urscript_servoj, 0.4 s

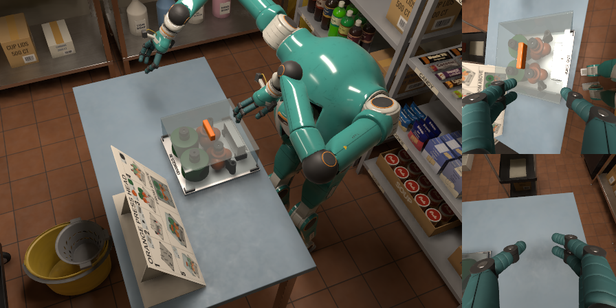R joints 129 119 -122 121 -106 61 -42, 421 -508 209, 55 -19 -81, -31 -95 1, 41, tips 0 -29 145, 12 28 146, -12 28 146. L joints 100 35 -54 130 -97 92 -76, 297 -59 251, 32 -33 -89, -91 15 -39, 70, tips 0 44 146, 12 -43 147, -12 -43 146. Torso joints 486. Base. Camera 984 696 1376, -39 -47 -79, -80 60 3
servoj([2.2559, 2.0814, -2.1231, 2.1069, -1.8443, 1.0702, -0.7371]) # right
rq_move(173) # right
set_thumb([0.000, -0.029, 0.145]) # right
set_index([0.012, 0.028, 0.146]) # right
set_middle([-0.012, 0.028, 0.146]) # right
servoj([1.7536, 0.6085, -0.9372, 2.2712, -1.6854, 1.6010, -1.3301]) # left
rq_move(114) # left
set_thumb([0.000, 0.044, 0.146]) # left
set_index([0.012, -0.043, 0.147]) # left
set_middle([-0.012, -0.043, 0.146]) # left
set_torso([0.486])
set_base([0.000, 0.000, 0.0000])

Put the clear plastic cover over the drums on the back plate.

halt
